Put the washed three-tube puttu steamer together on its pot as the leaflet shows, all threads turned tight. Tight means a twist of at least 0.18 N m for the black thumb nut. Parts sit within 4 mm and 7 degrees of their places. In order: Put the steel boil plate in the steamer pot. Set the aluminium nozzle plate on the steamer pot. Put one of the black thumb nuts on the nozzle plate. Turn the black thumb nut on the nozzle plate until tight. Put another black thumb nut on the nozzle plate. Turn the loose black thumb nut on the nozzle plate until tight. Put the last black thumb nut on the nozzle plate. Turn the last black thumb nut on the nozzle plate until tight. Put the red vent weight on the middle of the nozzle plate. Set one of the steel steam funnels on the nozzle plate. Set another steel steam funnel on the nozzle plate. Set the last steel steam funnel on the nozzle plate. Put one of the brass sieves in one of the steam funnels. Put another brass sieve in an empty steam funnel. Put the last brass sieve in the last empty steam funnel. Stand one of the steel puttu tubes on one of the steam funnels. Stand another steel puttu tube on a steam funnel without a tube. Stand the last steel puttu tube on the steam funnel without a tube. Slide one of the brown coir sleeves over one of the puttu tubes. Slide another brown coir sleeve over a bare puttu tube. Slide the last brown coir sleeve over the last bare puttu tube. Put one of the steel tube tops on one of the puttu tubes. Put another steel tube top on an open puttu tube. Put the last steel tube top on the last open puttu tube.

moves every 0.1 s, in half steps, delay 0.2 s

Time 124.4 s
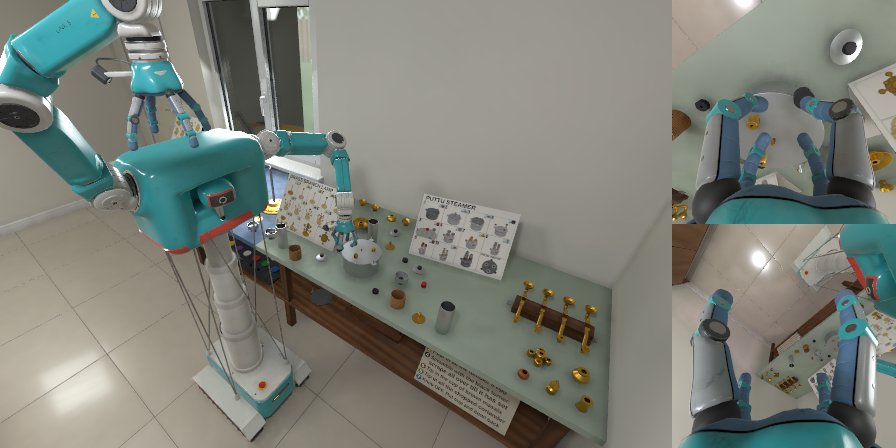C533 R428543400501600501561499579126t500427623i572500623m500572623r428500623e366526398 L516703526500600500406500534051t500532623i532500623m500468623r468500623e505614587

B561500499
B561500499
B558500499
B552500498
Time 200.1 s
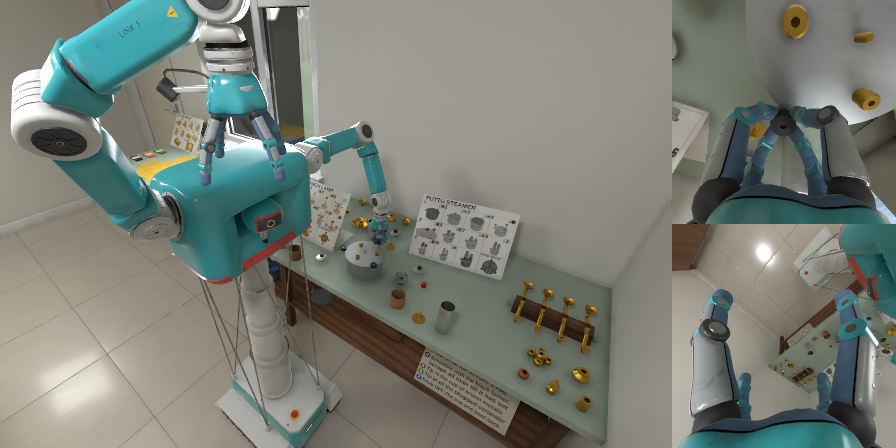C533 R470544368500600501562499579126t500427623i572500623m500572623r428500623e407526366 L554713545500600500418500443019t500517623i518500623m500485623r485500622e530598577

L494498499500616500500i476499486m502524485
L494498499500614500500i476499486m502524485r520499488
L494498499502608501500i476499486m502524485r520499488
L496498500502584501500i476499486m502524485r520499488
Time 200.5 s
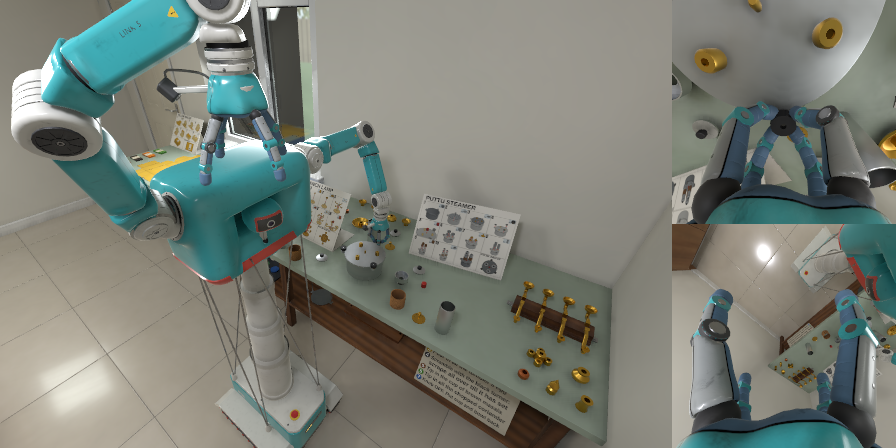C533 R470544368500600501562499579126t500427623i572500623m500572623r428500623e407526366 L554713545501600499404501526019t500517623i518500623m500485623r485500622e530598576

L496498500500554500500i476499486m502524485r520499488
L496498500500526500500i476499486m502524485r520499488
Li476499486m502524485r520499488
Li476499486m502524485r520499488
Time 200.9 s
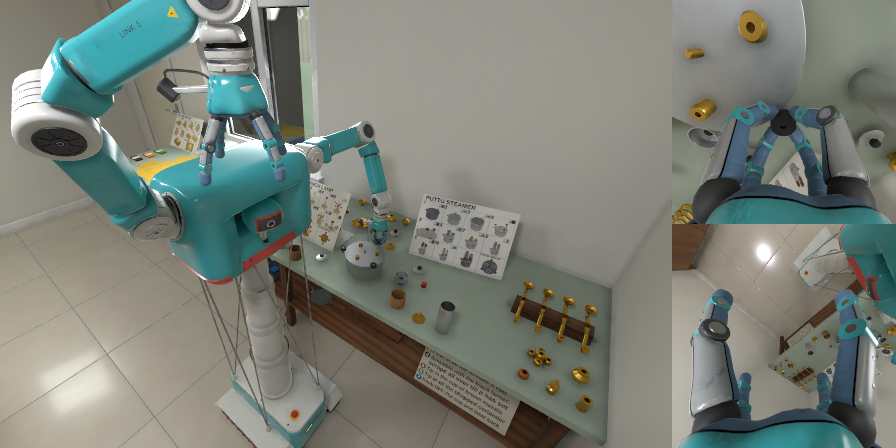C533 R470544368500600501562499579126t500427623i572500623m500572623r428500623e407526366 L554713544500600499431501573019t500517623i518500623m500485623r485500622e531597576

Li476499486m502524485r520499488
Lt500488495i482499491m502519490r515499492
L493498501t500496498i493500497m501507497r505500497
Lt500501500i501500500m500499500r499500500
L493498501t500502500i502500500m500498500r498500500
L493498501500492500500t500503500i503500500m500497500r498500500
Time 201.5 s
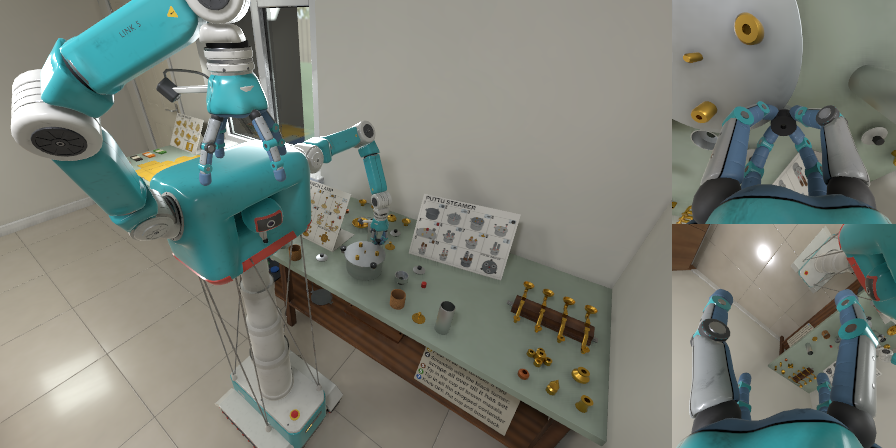C533 R470544368500600501562499579126t500427623i572500623m500572623r428500623e407526366 L554713544500600499432501574021t500518623i518500623m500484624r484500623e531597575

L493498501500452500500t500504500i504500500m500497500r497500500
L496498500499408502500t500505500i506500500m500492499r494500500e500502500
L497498501499390502500m500492499r493500500
L499498502500386500500i503500500m500495500r494500500
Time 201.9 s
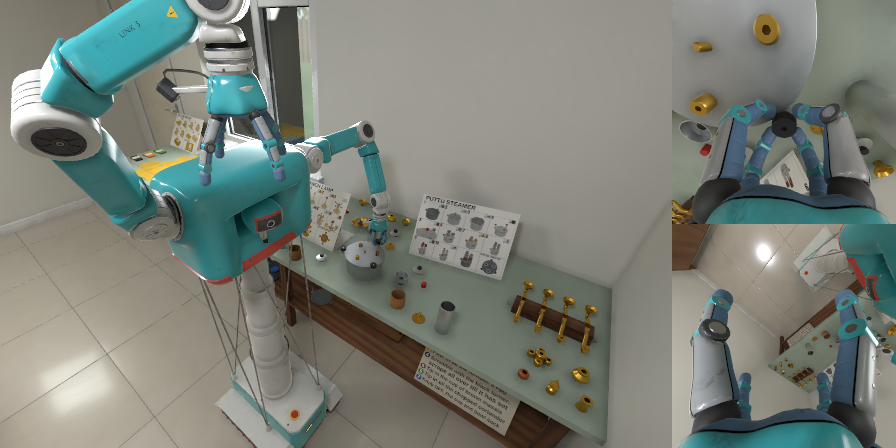C533 R470544368500600501562499579126t500427623i572500623m500572623r428500623e407526366 L553713544501600499416501555029t500522623i522500623m500480624r480500623e531597576

L499498502500386500500m500499500r498500500
L500498500499386502500
L500498500497386501500
L499498502500386500500
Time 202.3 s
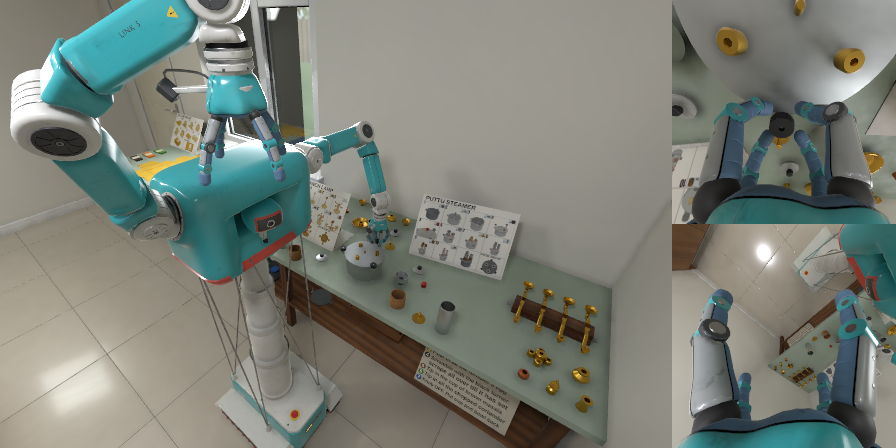C533 R470544368500600501562499579126t500427623i572500623m500572623r428500623e407526366 L553713544500600500404500472037t500525623i525500623m500474623r474500623e530598576

L499498502500386500500
L500498500500386500500e500502500
L500498500500386500500
L500496500500388500500
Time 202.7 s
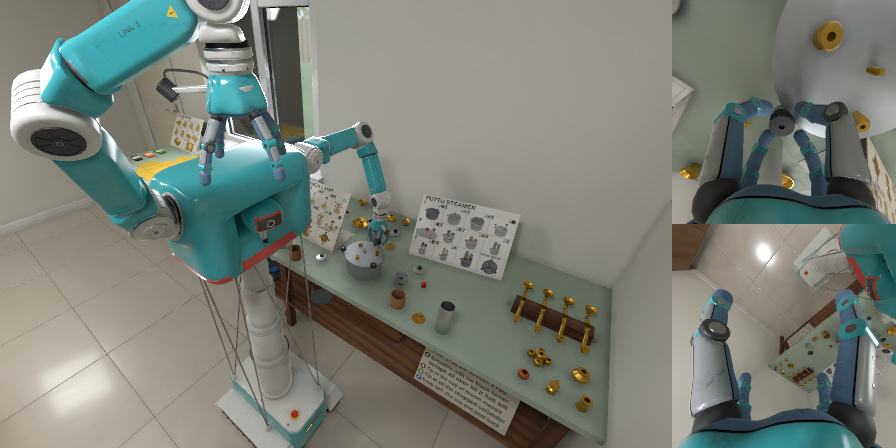C533 R470544368500600501562499579126t500427623i572500623m500572623r428500623e407526366 L553713545500600500459500409037t500525623i525500623m500475623r474500623e529599577

L499498502498388499500
L499498502498386499500
L500498500500386500500
L500498500499386502500
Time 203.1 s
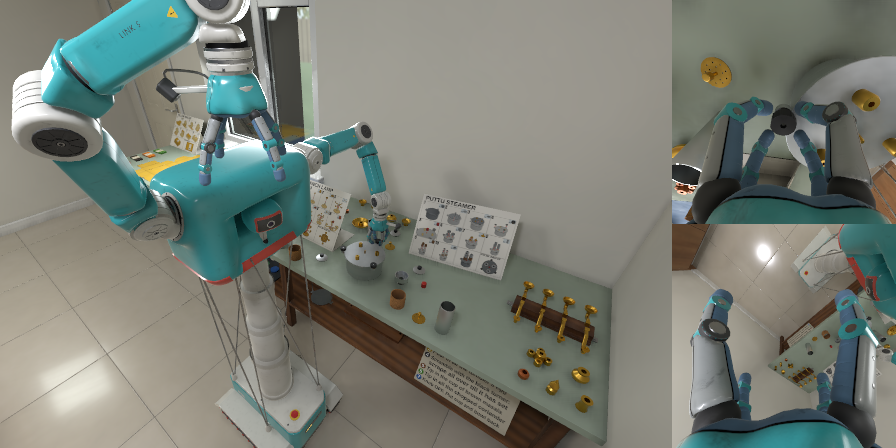C533 R470544368500600501562499579126t500427623i572500623m500572623r428500623e407526366 L553713545500600500542500409037t500525623i525500623m500475623r474500623e529599577

L499498502499386502500
L500498500500386500500
L498498499500386500500
L497498501500386500500
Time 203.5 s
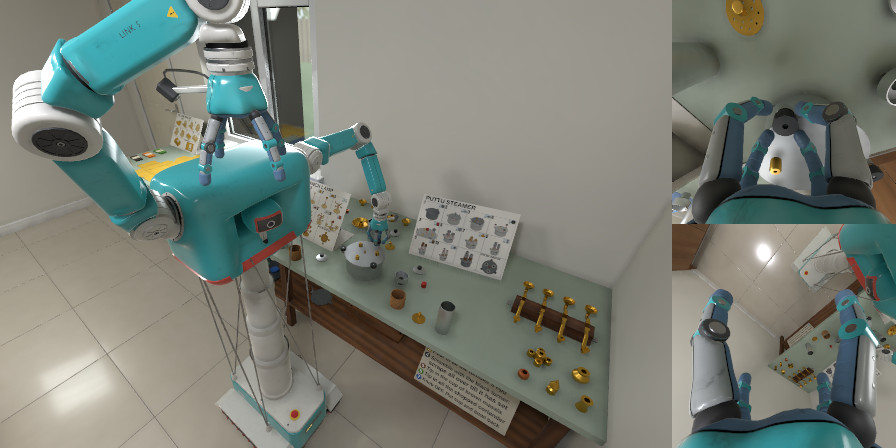C533 R470544368500600501562499579126t500427623i572500623m500572623r428500623e407526366 L553713545499600500596501474037t500525623i525500623m500475623r474500623e528600578

L497498501500386500500e497498501
L500498500498386499500
L500496500498386499500
L499498502499386502500
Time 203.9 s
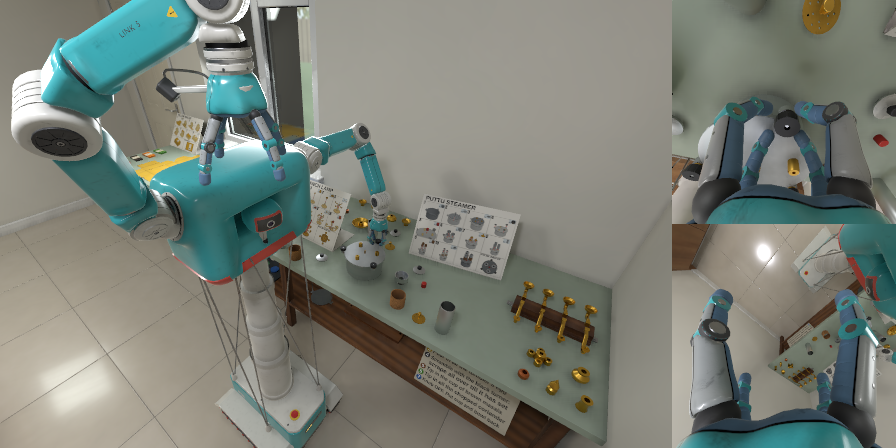C533 R470543368500600501562499579126t500427623i572500623m500572623r428500623e407526366 L553713544500600500582501557037t500525623i525500623m500475623r474500623e527601579

L500498500499386502500
L500498500500392500500
L499498502500418500500
L497498501500446500500
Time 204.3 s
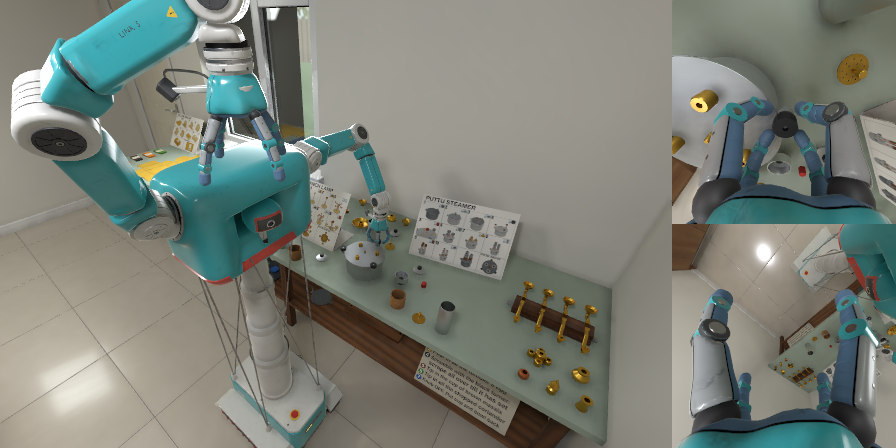C533 R470544368500600501562499579126t500427623i572500623m500572623r428500623e407526366 L553713544500600499511501599037t500525623i525500623m500475623r474500623e525602580

L500498500500472500500
L500498500
hold
hold
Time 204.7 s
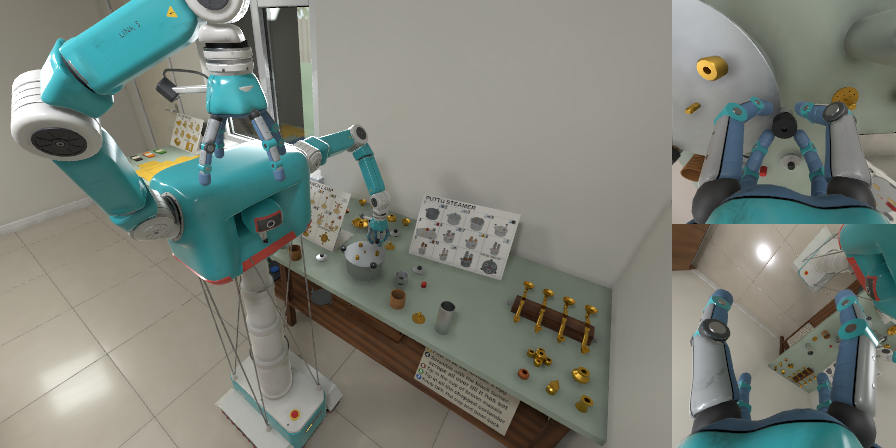C533 R470544368500600501562499579126t500427623i572500623m500572623r428500623e407526366 L553713545500600500476500597037t500525623i525500623m500475623r474500623e524603581

L501496498t500495500i494500500m500505500r505500500
L504496497
L505496498t500495500i494500500m500505500r505500500
Lt500495500i494500500m500506500r505500500
Lt500495500i494500500m500506500r505500500
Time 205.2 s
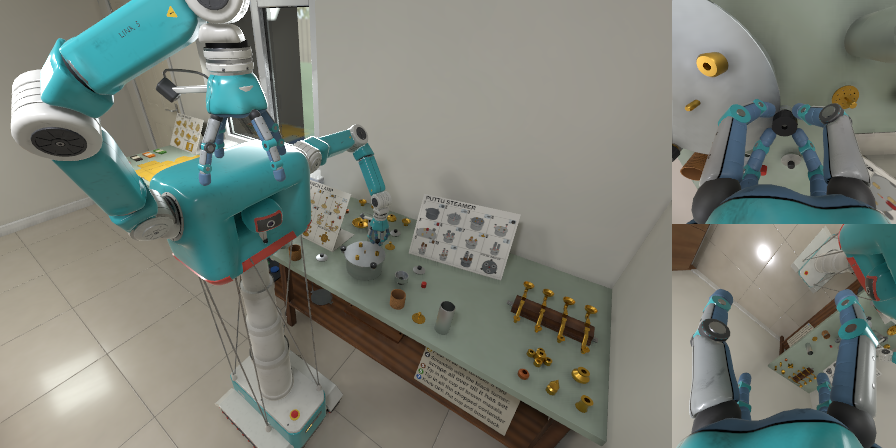C533 R470544368500600501562499579126t500427623i572500623m500572623r428500623e407526366 L554713544500600499476501597029t500521623i521500624m500478623r478500623e524603581

L500496500500508500500t500499500i499500500m500506500r505500500
L500498500500548500500i500500499m500504500r505500500
L500498500500590500500t500497499i496500499m500503499r501500500
L500498500500610500500t500490496i486500495m500510495r509500496
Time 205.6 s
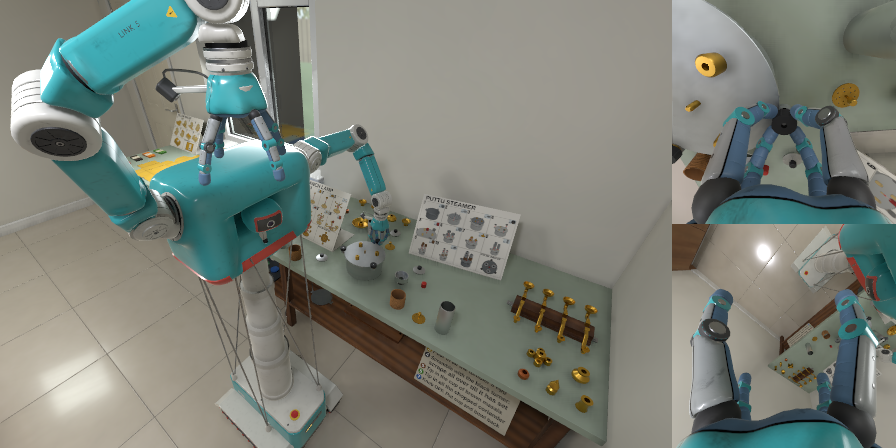C533 R470544368500600501562499579126t500427623i572500623m500572623r428500623e407526366 L554712544500600499483501599023t500519624i519500624m500483624r482500624e524603581

L499498502501614498500t500486493i479500490m500517490r515500491
L500498500501614498500t500486493m500518490r516500491
L500498500500614500500i480500489
L502496501500614500500
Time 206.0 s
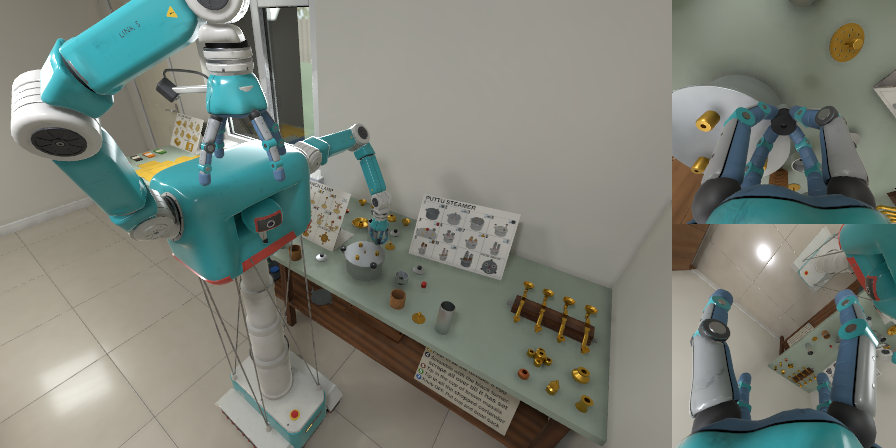C533 R470544368500600501562499579126t500427623i572500623m500572623r428500623e407526366 L554713544500600499561501579020t500517623i517500624m500484623r484500623e526602580

L502496501501614498500t500486493i479500489m500519490r516500491
L502498501501616498500i478500488m500520489r517500491
L502496501501614498500t500484492i476500487m500522487r519500489
L502496501500614500500t500483491i475500485m501523486r521500488
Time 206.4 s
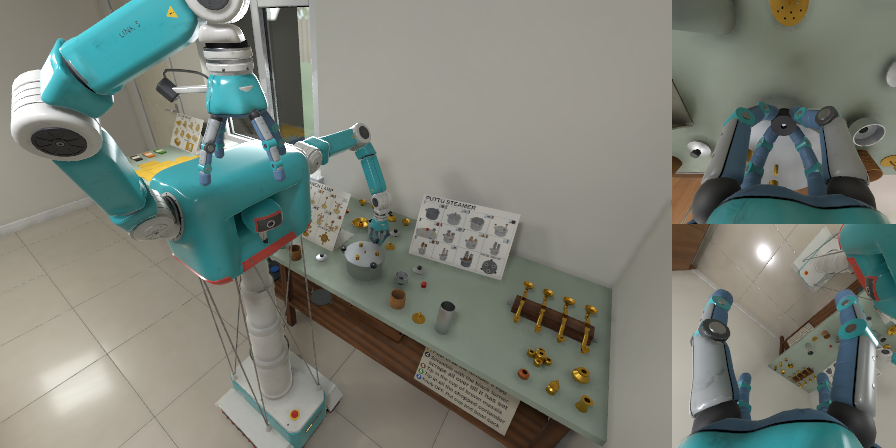C533 R470544367500600501562499579126t500427623i572500623m500572623r428500623e407526366 L554713544499600500600501505019t500517623i517500624m500484623r484500623e527601579

L500498500500614500500
L500496500501614498500
L500496500501614498500m501523486
L501496498500614500500t500488494i482500490m501517491r514500492
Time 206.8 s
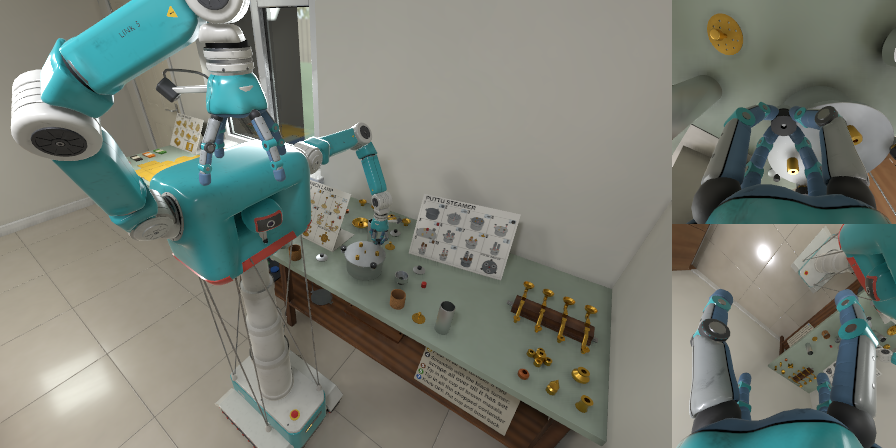C533 R470544368500600501562499579126t500427623i572500623m500572623r428500623e407526366 L554713544500600500569500427019t500517623i517500624m500484623r484500623e528600578

L501496498500614500500t500487494i481500490m501518490r515500492
L501498498500614500500t500488494m501517491
L497498501500614500500i481500490m501517491
L498496499500614500500m501517491
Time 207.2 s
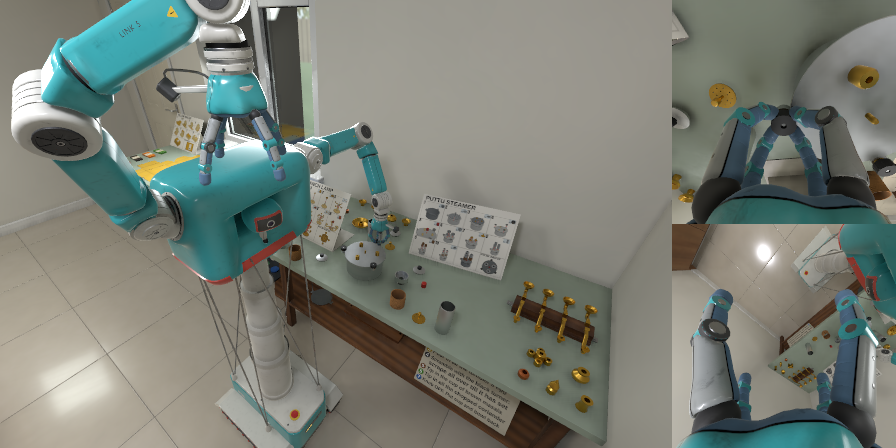C533 R470544368500600501562499579126t500427623i572500623m500572623r428500623e407526366 L554713544500600500489500401019t500517623i517500624m500484623r484500623e529600577

L498498499500614500500
L498498499500614500500
L498496499501614498500t500486493i479500489m501519489r517500491
L496498498501616498500t500485492i477500487m501521487r519500489
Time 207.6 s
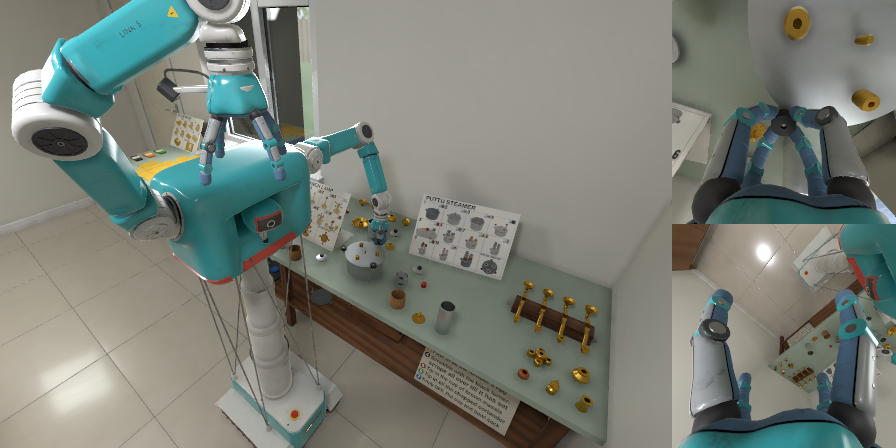C533 R470544368500600501562499579126t500427623i572500623m500572623r428500623e407526366 L554713544500600499418500443019t500517623i517500624m500484623r484500623e530599577

L496498500502614501500t500483491i475500485m501523486r521500488
L496496500502614501500m501523486
L496496500500610500500m501523486
L497498501500584500500m501523486
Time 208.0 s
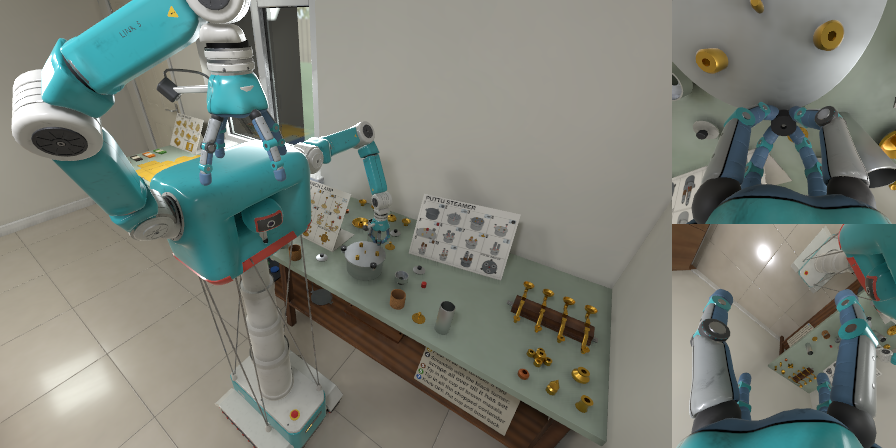C533 R470544368500600501562499579126t500427623i572500623m500572623r428500623e407526366 L554713544500600500403500526019t500517623i517500624m500484623r484500623e530598576

L497496501500554500500
L497496501500526500500
L497498501500508500500
Lt500486493i479500488m501520489r518500490
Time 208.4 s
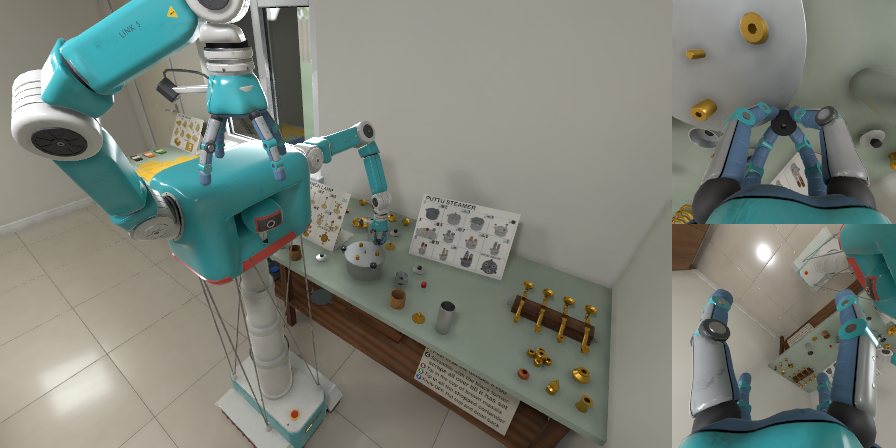C533 R470544368500600501562499579126t500427623i572500623m500572623r428500623e407526366 L554713544500600499432501573019t500517623i517500624m500484623r484500623e531598576

Lt500488494i481500490m501518490r516500492
Lt500490495i484500492m501515492r513500493
Lt500496499i494500498m500505498r505500498
Lt500501500i501500500m500499500r499500500
Lt500502500i502500500m500498500r498500500
Lt500503500i503500500m500497500r497500500
L498498499t500504500i504500500m500496500r496500500
Lt500506500i507500500m500493500r493500500
